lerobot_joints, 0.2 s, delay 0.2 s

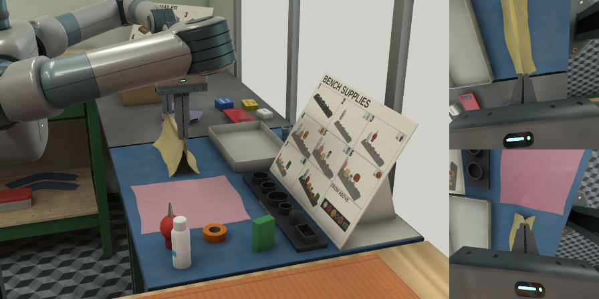R joints 104 17 -98 115 -79 81 3, 473 4 116, 0 0 -100, -100 -7 0, 2. L joints 99 50 -91 131 98 -91 -6, 459 220 116, 0 0 -100, -100 -7 0, 3. Torso joints 606. Base. Camera 288 -1399 656, 19 90 -38, 98 -21 -2
{"right_j1.pos": 104.5, "right_j2.pos": 16.8, "right_j3.pos": -97.7, "right_j4.pos": 115.4, "right_j5.pos": -78.9, "right_j6.pos": 81.1, "right_j7.pos": 2.8, "right_grip.pos": 2, "left_j1.pos": 98.8, "left_j2.pos": 49.8, "left_j3.pos": -90.9, "left_j4.pos": 130.5, "left_j5.pos": 97.8, "left_j6.pos": -90.7, "left_j7.pos": -5.6, "left_grip.pos": 2, "t1.pos": 606.1, "forward.pos": 0.0, "left.pos": 0.0, "turn_left.pos": 0.0}

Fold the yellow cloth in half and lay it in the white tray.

{"right_j1.pos": 106.3, "right_j2.pos": 15.4, "right_j3.pos": -95.3, "right_j4.pos": 96.5, "right_j5.pos": -74.6, "right_j6.pos": 87.4, "right_j7.pos": -13.9, "right_grip.pos": 0, "left_j1.pos": 101.9, "left_j2.pos": 44.5, "left_j3.pos": -88.6, "left_j4.pos": 111.4, "left_j5.pos": 101.3, "left_j6.pos": -95.9, "left_j7.pos": -18.8, "left_grip.pos": 4, "t1.pos": 606.4, "forward.pos": 0.0, "left.pos": 0.0, "turn_left.pos": 0.0}
